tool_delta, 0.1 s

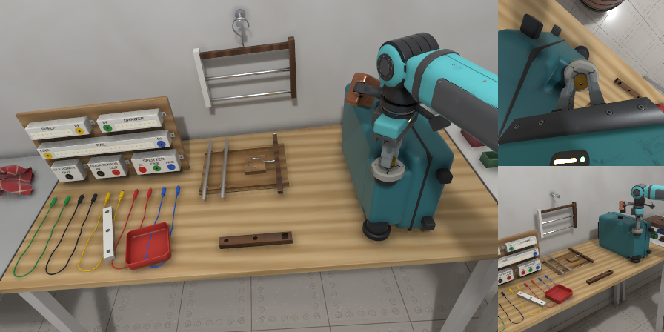R 245 524 582, 0 100 0, -65 0 -76, 24. Camera 1570, -8 66 75, 99 12 0

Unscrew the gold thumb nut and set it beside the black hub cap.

R500500500500500437476
